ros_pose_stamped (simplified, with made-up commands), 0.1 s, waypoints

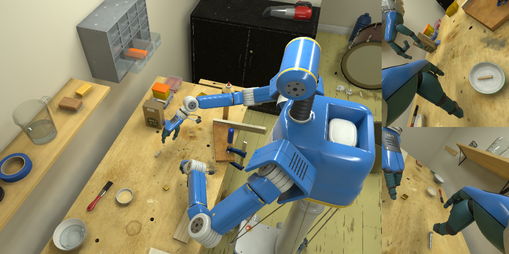R 624 -76 175, 17 26 -95, 52 79 31, 32, tips 15 14 124, 15 79 125, 6 44 74. L 490 59 93, 16 14 -98, -62 78 1, 68, tips 15 10 124, 15 -103 125, 7 -43 74. Base. Camera 147 856 1436, 24 -62 -75, -94 -33 -2
right_pose: {position: {x: 0.6241, y: -0.0763, z: 0.1750}, orientation: {x: 0.284, y: 0.946, z: 0.149, w: 0.045}}
right_gripper: {position: 0.0322}
right_thumb: {thumb_x: 0.0152, thumb_y: 0.0141, thumb_z: 0.1242}
right_index: {index_x: 0.0153, index_y: 0.0792, index_z: 0.1254}
right_middle: {middle_x: 0.0062, middle_y: 0.0436, middle_z: 0.0740}
left_pose: {position: {x: 0.4904, y: 0.0589, z: 0.0928}, orientation: {x: -0.328, y: 0.938, z: 0.040, w: 0.099}}
left_gripper: {position: 0.0678}
left_thumb: {thumb_x: 0.0151, thumb_y: 0.0097, thumb_z: 0.1238}
left_index: {index_x: 0.0149, index_y: -0.1029, index_z: 0.1246}
left_middle: {middle_x: 0.0065, middle_y: -0.0433, middle_z: 0.0740}
base: {forward: 0.0000, left: 0.0000, turn_left: 0.000}

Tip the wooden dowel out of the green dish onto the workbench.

right_pose: {position: {x: 0.6239, y: -0.0767, z: 0.1756}, orientation: {x: 0.285, y: 0.946, z: 0.149, w: 0.045}}
right_thumb: {thumb_x: 0.0152, thumb_y: 0.0139, thumb_z: 0.1242}
right_index: {index_x: 0.0154, index_y: 0.0788, index_z: 0.1249}
right_middle: {middle_x: 0.0062, middle_y: 0.0436, middle_z: 0.0742}
left_pose: {position: {x: 0.4672, y: 0.0421, z: 0.0901}, orientation: {x: -0.355, y: 0.917, z: 0.079, w: 0.165}}
left_thumb: {thumb_x: 0.0150, thumb_y: 0.0097, thumb_z: 0.1238}
left_index: {index_x: 0.0148, index_y: -0.1036, index_z: 0.1242}
left_middle: {middle_x: 0.0061, middle_y: -0.0432, middle_z: 0.0737}
base: {forward: 0.0003, left: 0.0000, turn_left: -0.001}
